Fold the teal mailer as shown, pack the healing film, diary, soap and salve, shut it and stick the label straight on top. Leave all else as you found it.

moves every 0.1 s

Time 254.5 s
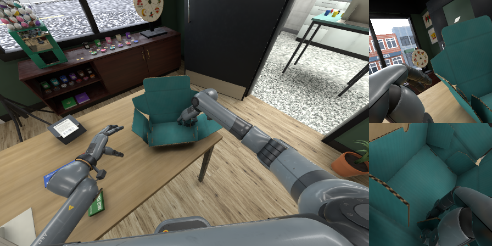C550 R508653377514598516401515495023t520542621i524557621m506607624r485575621e571596299 L427626328531577556514555417096t517513622i529394623m506393625r482393621e404600194 E494550

R501509500 L500502503
Rt508520490m500501501 L500502504
Rt511520490
Rt512519490m500500502
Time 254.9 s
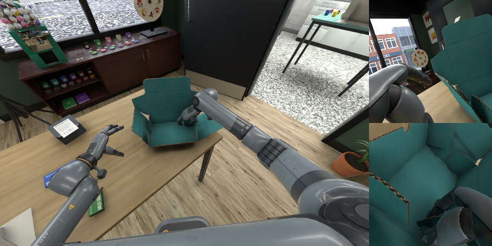C550 R508653376513598516401514495022t527544621i525558622m506607624r485575621e571596299 L427627329531577556514555417096t517513622i529394623m506393625r482393621e404601195 E494550

Rm500499503 L500501502
Rt502517492
Rt495516492
hold
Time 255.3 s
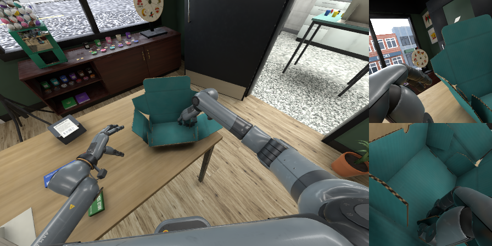C550 R508652377513598516401514494020t529545620i525558622m506605626r485575621e571596299 L427627329531577556514555417096t517513622i529394623m506393625r482393621e405601195 E494550

hold
R502510500 L504506505
L508512509500500500500
R502510500499500495500 L512519513501500500500
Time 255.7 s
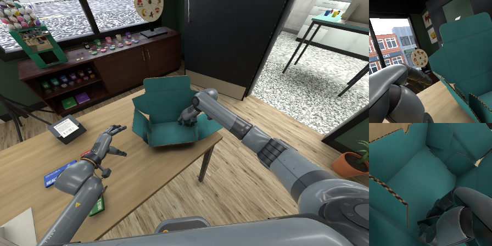C550 R508652377513598516401514495020t528545620i525559622m506605626r485575621e572596299 L429630331531577556514555418096t517513622i529394623m506393625r482393621e407603197 E494550

R502509500 L516523516502499500500
R501509500499501495500 L519521516502498499500
R501509500499501495500 L522515514501498499500
R502510500499500495500 L524506509501497498500
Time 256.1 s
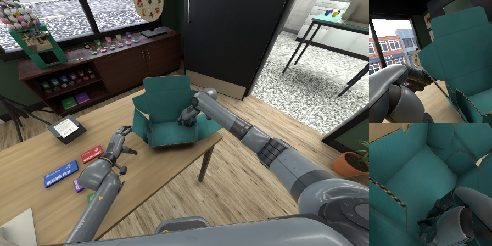C550 R508652376515597517401516495020t528545620i525559622m506606626r485575621e571596299 L438638337531575559517557419096t517513622i529394623m506393625r482393621e418612201 E494550

L525499506502495498500
R502510500 L526495504502493497500
L527494505501491496500
L525494508500490497500
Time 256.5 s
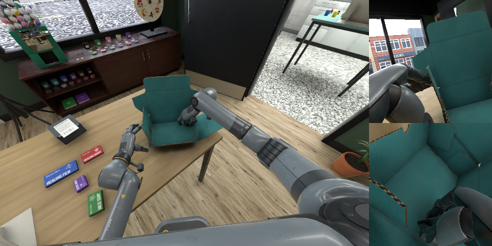C550 R508652377516597517402517495020t528545620i525559622m506606626r485575621e571596299 L448636338528572563527558423096t517513622i529394623m506393625r482393621e441618202 E494550

L521495512499491498500e554501509
L515497517497495499500e525503516
R501510500 L508498521496498501500e498507521
L502499522496501501500e479509523
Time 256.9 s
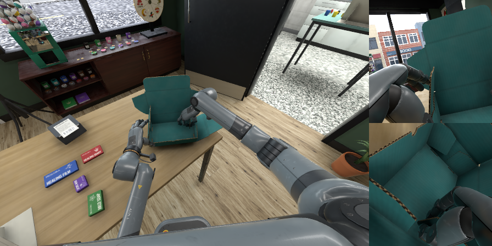C550 R508652377516597517402517495021t528545620i525559622m506606626r485575621e571596299 L455634345523574563534554423096t517514622i529394623m506393625r482393621e454619208 E494550

L500500522496503501500e469509524
L500501518497503501500e471506520
L500501513498502501500e479503515
L500501508t501498501
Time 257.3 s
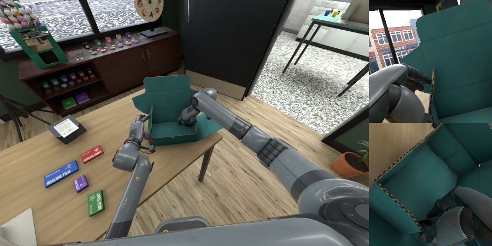C550 R508652377516597517402517495020t528545620i525559622m506606626r485575621e571596299 L454634351525577559531552420096t517515621i529394623m506393625r482393621e443622216 E494550

hold
Lt501496502
Lt501495502
L501502503500501501500i500501500
L502502503499502502500t501495502i500502500
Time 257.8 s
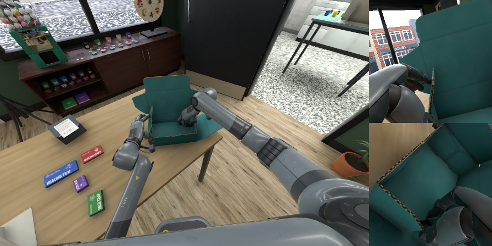C550 R508652377516597517402517495020t528545620i525559622m506606626r485575621e571596299 L454634351524577559530552420096t517514621i529394623m506393625r482393621e441622217 E494550

L503502503499504504500t501495502i500503501e482499505
L505501504499507507500i500505502
L507501504498508509500
L509502504497509511500t500495501i499505501
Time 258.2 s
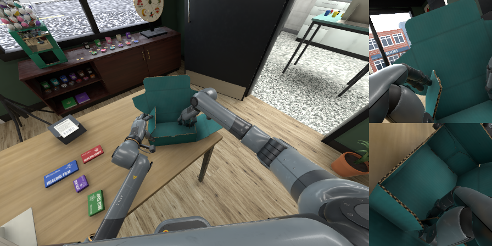C550 R508652377516597517402517495020t528545620i525559622m506606626r485575621e571596299 L456634352523580556520552417096t517513622i529396624m506393625r482393621e432622220 E494550

L510502504496509512500
L510502504496509512500i500503500
L510503504495509512500i500502501
L510504504495509511500t501497501i500503501
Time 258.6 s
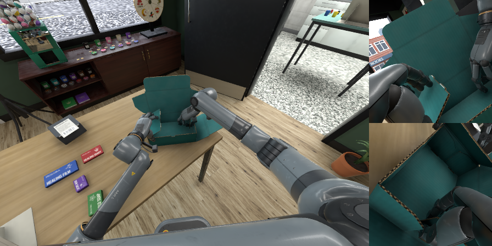C550 R508652377516597517402517495020t528545620i525559622m506606626r485575621e571596299 L460634353514587547498548412096t517512622i528400625m506393625r482393621e421619228 E494550

L511504504494509510500
L511506504492509508500i500504501
L509508504491510507500t500498501
L507509503490510505500
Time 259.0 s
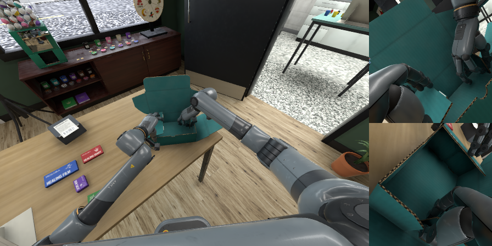C550 R508652377516597517402517495021t528545620i525559622m506606626r485575621e571596299 L464636354508593536481537409096t517511622i528403626m506393625r482393621e413616238 E494550

L506509503489510504500t500499500i500501500
L503508502489510503500
L500507500490511503500i501494499
L497505499493512502500t499501499i501491498
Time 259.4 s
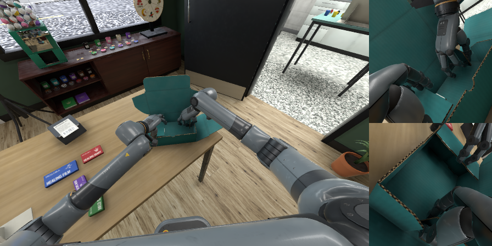C550 R508652376516597517402517495021t528545620i525559622m506606626r485575621e571596299 L465639353507598521465522409096t518510622i528402626m506392624r482393621e406610247 E494550

L494504498496513502500t499502500i501492498e477481510
L492503498497514501500t500503500e476479508
L490503499498515500500m500502500
L490503502499515500500m500503500
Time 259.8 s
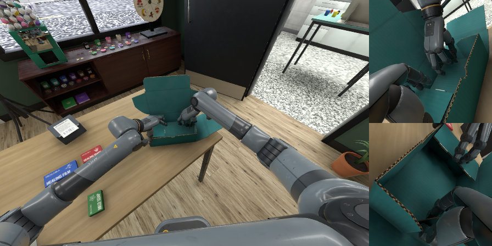C550 R508652377516597517402517495021t528545620i525559622m506606626r485575621e571596299 L463639352509598515449518416096t517514622i529394624m506391624r482393621e396602250 E494550

L491503505499514500500t499499500
L492503506499511500500
L493502506499507500500t496498501m500502501
L496502504499504500500t496497501
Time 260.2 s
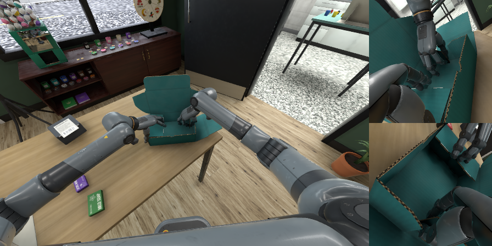C550 R508652377516597517402517496021t528545620i525559622m506606626r485575621e571596299 L459639352512598513434517427096t520515621i529394623m506393624r482393621e391595254 E494550

Lt495497501
Lt496497501
Lt496497501
L499502504t497498501i500502501m500504500r500503500
L499502505500502500500t498499500i499508501m500509500r501508500
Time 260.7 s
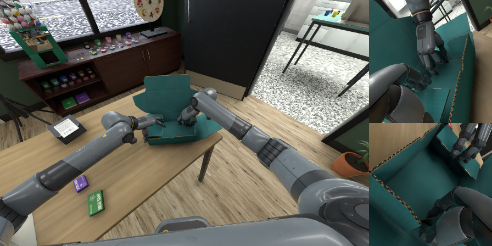C550 R508652377516597517402517496021t528545620i525559622m506607626r485575621e571596299 L459640352512599512433517428096t518514622i529394624m506393624r482394621e391594254 E494550

L498502506500504500500t499499500i499511501m500512500r501511500
L496502507500507500500i499512500m500499500r501511500
L495502508500509500500i499512500r501511500
L495501509500510500500i499512500r501512500
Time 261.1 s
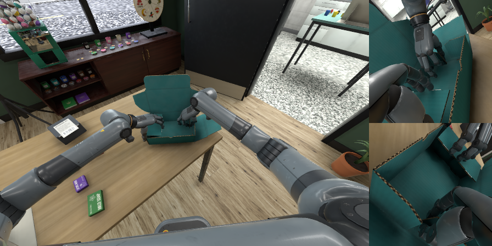C550 R508652377516597517402517496021t528545620i525559622m506607626r485575621e571596299 L458639354513598512427518434096t520515621i528410625m506396624r483405621e390592257 E494550

L495501509499510501500i499512500r501512500
L495502509499510501500t497486503i500501500m500503500r500501500
L496502508499509500500t497473505i500505500m500507501
L497502508499509500500t498462503i499511499m500510501
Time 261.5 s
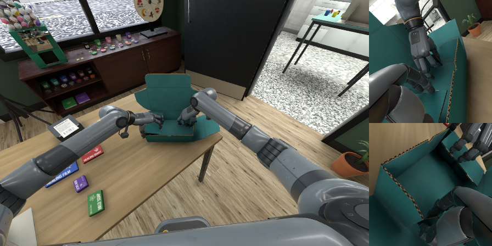C550 R508652377516597517402517496021t528545620i525559622m506608626r485575621e571596299 L456639356515598510418517445084t520507623i527417625m506398625r484410621e390588262 E494550

L498501508500509500500t499461501i499515499m500509501
L501501508500509500500t500464498i499514498m500509500r500501500
L503500507500508500500t500467495i499512497m500508499r500505500
Rt497516492m500507497 L505500507500508500500t501469494i499510497m500507499r501507500
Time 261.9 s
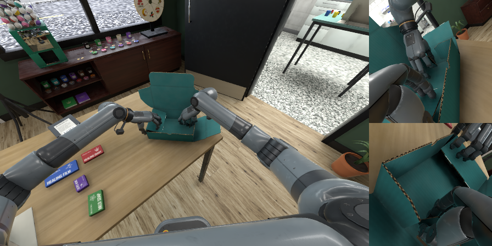C550 R509652377517597517402518497018t528545620i525559622m506602627r485575621e572596299 L455640357515599507412517455057t518491625i526428624m506408625r484410621e392587265 E494550

R501510496t495516492m500507497 L505499508501508499500t501472495
R500510496t493516492m500509497 L506498507501508499500i500506499m500501500
Rm500514497 L505498506500508499500
R497508497 L504498506500507499500t501479496i500503500
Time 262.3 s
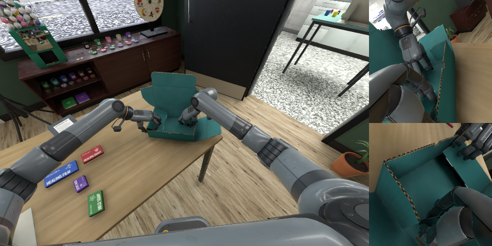C550 R509652377517597517402518496019t527545620i525559622m506602624r485575621e572596299 L455640358516599506408517465046t518486625i525434622m506413624r484416621e394587269 E494550

Rt494517491 L505499506501506499500t500483497i500500501m500498500
L506499505501506498500t500487498i500498500m500497500
L506499505500507498500t500490499i501496501m500497500
R498508497 L506500505500507499500t500491499m500497500
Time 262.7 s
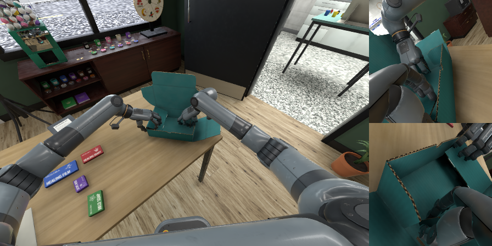C550 R509652377518597517402518496022t526545621i525559622m506607622r485575621e572596299 L454640360519598504405519475050t518487624i525432623m506411624r484416621e396587272 E494550

L506500505501507500500t500486498i500499500m500499500
L506504505500506504500t500478497i500504499m500502500
L507508504499505507500t500474496i500506498m500504500
L508510503499504508500t500468493i499513497m500512499r500501500
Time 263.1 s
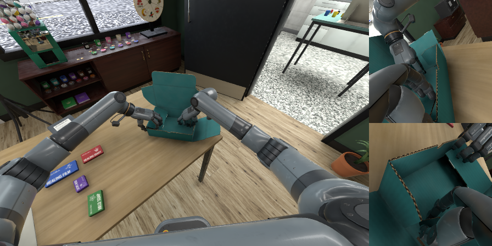C550 R509653377518597517402519496023t526544621i525559622m506610622r485575621e572596299 L455641361514599502402514483050t520488624i526431623m506411624r484416621e398586276 E494550

L508511503499503507500t500467492i499515497m500511499r501507500
R497508498 L509509503499502504500t500470493i499511498m500507499r501509500
Lt499478496i500503500m500500501
R498508498 Lt498486498i500498501m500496501
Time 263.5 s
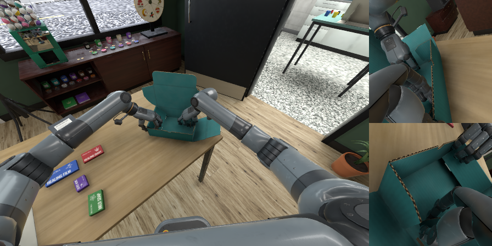C550 R510653377518597517402519497023t526544621i525559622m506609622r485575621e572596300 L454643361506600501401506485036t520484623i525440622m506421624r485425621e400585278 E494550

Lt498491499i500495501m500495500
L509506503t497494500i501493502m500495500
Lt497495500i501494501
Lt497494500i500496501m500497500r500501500
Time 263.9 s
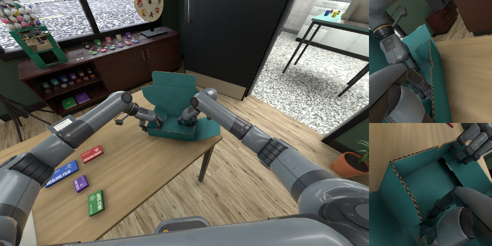C550 R509653377517597517402518497024t526544621i525559622m506610622r485575621e572596299 L455643361506600500401506485049t520490624i525434624m506415624r485425621e400585278 E494550

R497508498 L504504503t498490499i500499500m500499500
Lt498483498i500503499m500502500r500502500
Lt499476497i499507498m500504500r500503500
L503503503t498481498i500502500m500502500r500501500
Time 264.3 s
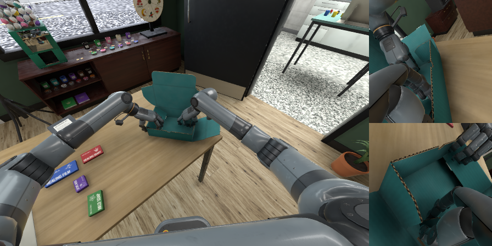C550 R509653377517597517402518496024t525544621i525559622m506611622r485575621e571596299 L455643360506600501401506485047t520490623i525436623m506416624r485425621e400585278 E494550

R497508498 L503503503500501500500t497493500i501488502m500497500r499493500
L504502503t497505500i502478502m500494500r499489500
L503502503500501501500t497508500i502477501m500494500
L501502504t496507500r499490500
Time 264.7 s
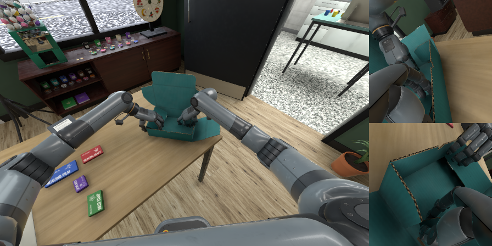C550 R509653377517597517402518496024t525544621i525559622m506611622r485575621e571596299 L455643360506600501401506486064t519495624i527416625m506412624r484416621e399585278 E494550

L498501503500500501500t496504500r499491499
L497501502500501502500r499492499
R497508498 L496501502t500499500r500499500
L496501503499502502500t501498500r500502500
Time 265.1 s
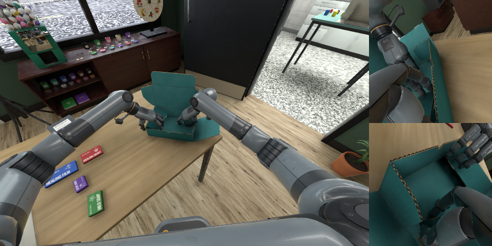C550 R509653377517597517402518496024t526544621i525559622m506611622r485575621e571596299 L455643361504600501401504488072t516498624i528410625m506409624r483407621e400584279 E494550

L496501503499503502500r500503500
L497500504500503502500m500501501r500502500
L497500504500503502500m500502501
R499508498 L498501507500504501500
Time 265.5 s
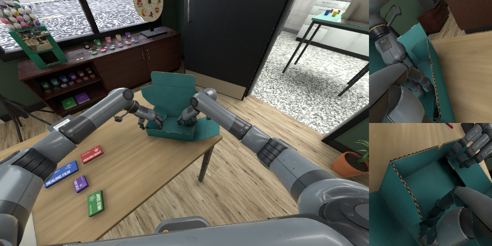C550 R508653377517597517402518496024t526544621i525559622m506611622r485575621e571596299 L453642362501600500400501492071t516497623i528410625m506408625r484410621e401583281 E494550

L499501510499506501500
L500501513499507501500m500502500
L501500515500507500500
L502500517500507500500
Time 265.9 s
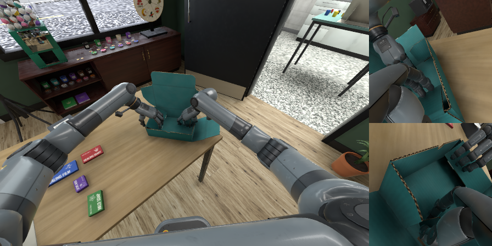C550 R509653377517597517402518496024t526544621i525559622m506611622r485575621e571596299 L454642366500600500400500501070t516497623i528410625m506410625r484410621e407582287 E494550

L501501517500507501500m500502499
L501501517500505501500
L501501517500504500500
L501501515500503500500
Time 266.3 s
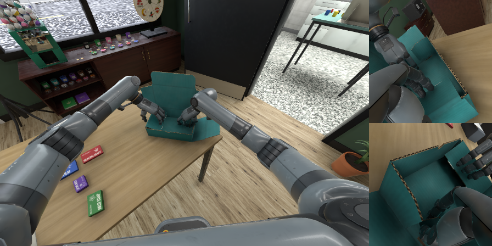C550 R509653377517597517402518496024t526544621i525559622m506611622r485575621e571596299 L454642373501600500401501511070t516497623i528410625m506411624r484410621e417578295 E494550

L501501511500502501500m500500501
L500501507
hold
L499501502500500500500
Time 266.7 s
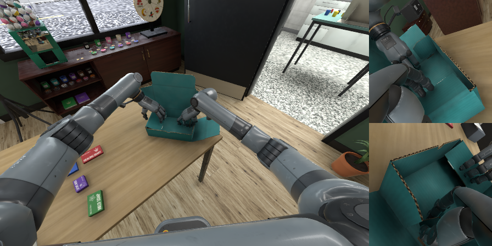C550 R509653377517597517402518496024t526544620i525559622m506611622r485575621e571596299 L455642376500600500401500513070t516497623i528410625m506410625r484410621e422576298 E494550

Lm500500499
Lt500499500i500501500m500501499r500502500
Lt500495500i500505500m500505500r501505500
L499502501r500505500
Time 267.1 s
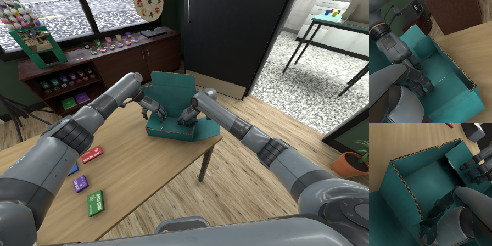C550 R509653377517597517402518496024t526544620i525559622m506611622r485575621e571596299 L455642376500600500401500513068t517495624i527412625m506411624r484412621e422576298 E494550

L499503501500499499500t500495500i500505500m500505500r500505500
L499503501500499498500t500495500i500505500m500505500r500505500
L499503501500499498500t500495500i500505500m500505500r500505500
L500503501499499498500t500496500i500505500m500505500r500505500
